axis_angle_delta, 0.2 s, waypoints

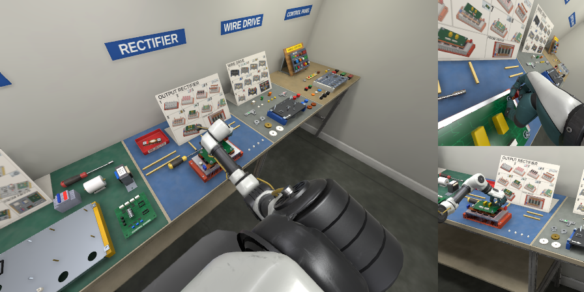R 500 -451 84, 6 -7 -100, 61 -79 9, 1, tips 16 34 107, 20 56 108, 7 45 63, -10 43 56, -22 42 51. Base. Head -40 48. Camera 51 -56 699, 51 -43 -74, -64 -77 0

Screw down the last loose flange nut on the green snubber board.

position: 0.0 0.0 -0.1; rotation: -0.56 0.82 -0.14 0.2; gripper: 0.0; thumb: -0.1 -0.1 0.0; index: 0.3 0.1 0.0; middle: 0.0 -0.1 0.1; ring: 0.0 -0.1 0.0; little: 0.0 0.0 0.1
